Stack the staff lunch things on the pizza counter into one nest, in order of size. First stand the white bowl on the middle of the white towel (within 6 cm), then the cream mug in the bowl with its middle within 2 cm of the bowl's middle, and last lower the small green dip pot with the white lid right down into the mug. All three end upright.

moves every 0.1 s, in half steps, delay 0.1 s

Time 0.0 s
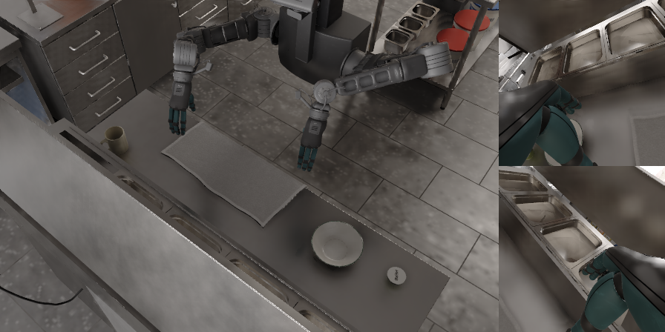C552 R440809540504600493473494404096t515488623i521606624m504606625r487607622e435809644 L539824514493600502526500597096t515512623i521394624m504394625r487393622e638759554

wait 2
L503498494498500501500
L509498486495498503500
L513496477491496505500
L515494469489496506500e515504508
L522492461488494507500e521506509
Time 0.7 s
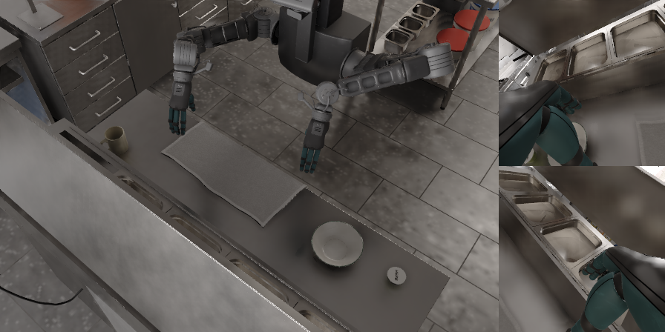C552 R440809540504600493473494404096t515488623i521606624m504606625r487607622e435809644 L541823509490599496524506597096t515512623i521394624m504394625r487393622e640760555

L528490455484494508500e528510510
L531492452481494510500e532514510
L535492450480494513500e535518511
L536492449480496513500e538522512
L538492448478496514500e538526512
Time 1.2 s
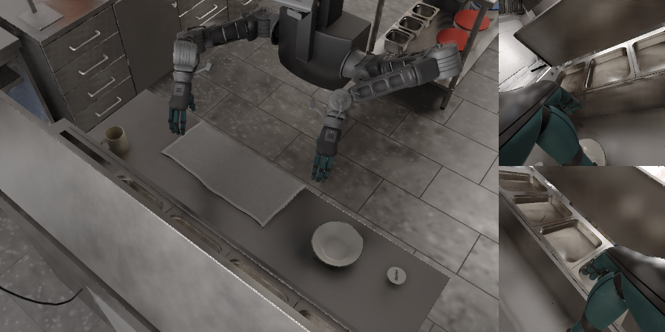C552 R440809540504600493473494404096t515488623i521606624m504606625r487607622e435809644 L549821495480596479517525595096t515512623i521394624m504394625r487393622e649765557

L538494453477498512500e540530511
L537498458477500512500e542534512
L535502463476504515500e542540512
L531506468478506514500e539542509
L526510477479508511500e536542508
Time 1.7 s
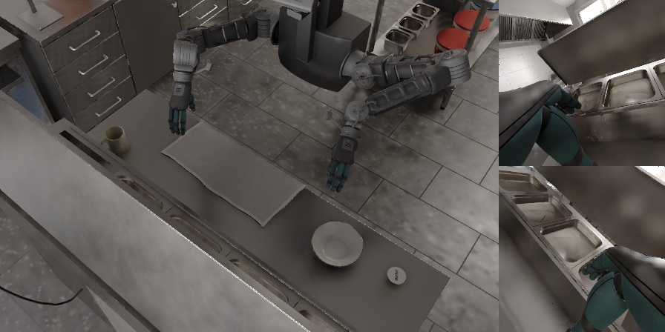C552 R440809540504600493473494404096t515488623i521606624m504606625r487607622e435809644 L558820484468586460514546588096t515512623i521394624m504394625r487393622e660774560

L522518482480508509500e532544506
L524524485480508506500e532542508
L527528488481508503500
L532532488485506501500
L537538489486504499500e525530516
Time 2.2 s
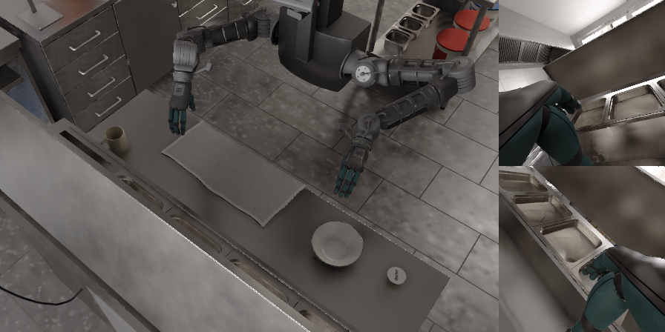C552 R440809540504600493473494404096t515488623i521606624m504606625r487607622e435809644 L565826479460576449518561577096t515512623i521394624m504394625r487393622e668784563

L542542489486502496500e522530516
L544546493489502492500e520528517
L545550494491502491500e519524519
L542550498492502493500e519526519
L539552504494504492500e517524518
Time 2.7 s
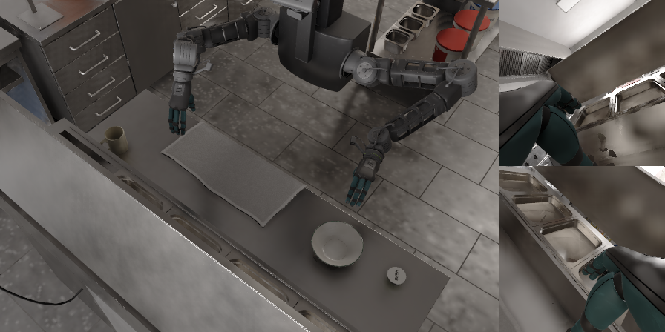C552 R440809540504600493473494404096t515488623i521606624m504606625r487607622e435809644 L576838477463573442523568570096t515512623i521394624m504394625r487393622e673792568

L532554510494504492500e516524517
L527556513496504493500e515526515
L520554517496506493500e515526515
L517552518497508495500e512524514
L514550522499508494500e509522513
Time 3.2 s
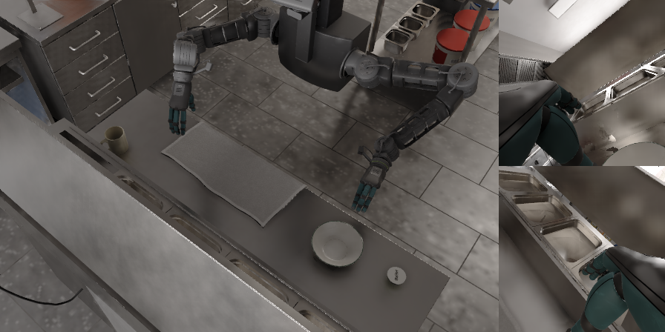C552 R440809540504600493473494404096t515488623i521606624m504606625r487607622e435809644 L583853481464572441531569565096t515512623i521394624m504394625r487393622e677799572

L511546521500508496500e508520511
L508544523500508496500e507518510
L505540522500506496500e507520510
L502536521501506497500e507520510
L501532520501506497500e506514508
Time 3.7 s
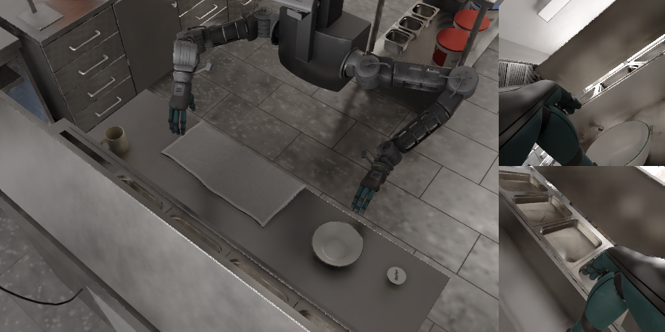C552 R440809540504600493473494404096t515488623i521606624m504606625r487607622e435809644 L585864487463573443538568563096t515512623i521394624m504394625r487393622e679805575

L499526516501506497500e502514504
L499520514e502512504
L499516512502504499500
L499510507
L499506503
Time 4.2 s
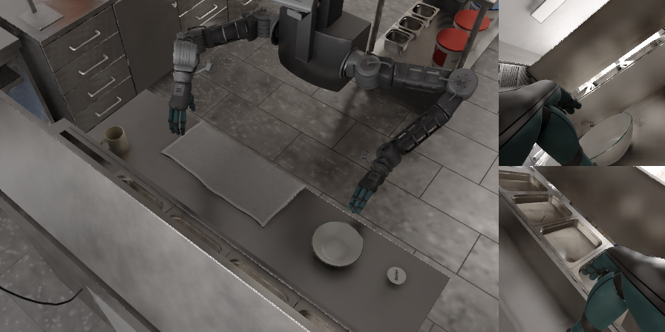C552 R440809540504600493473494404096t515488623i521606624m504606625r487607622e435809644 L585869491462574445542567562096t515512623i521394624m504394625r487393622e680807576

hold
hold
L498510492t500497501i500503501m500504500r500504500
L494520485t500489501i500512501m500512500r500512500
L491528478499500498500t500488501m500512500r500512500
